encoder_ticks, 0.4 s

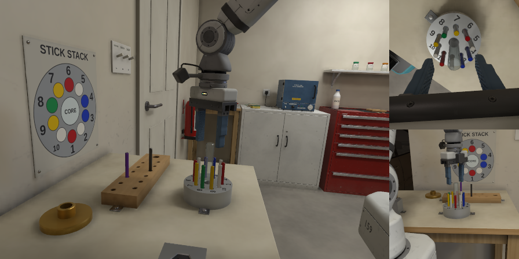R joints 12 18 116 0 46 -67, 501 -95 151, 0 -1 -100, 82 -57 0, 58. Torso joints 502. Camera 398 442 283, 25 -95 -20, -96 -26 5
2185,2248,3368,2043,2575,1289,58,502

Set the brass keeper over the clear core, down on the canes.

2110,2309,3258,2043,2625,1362,58,502
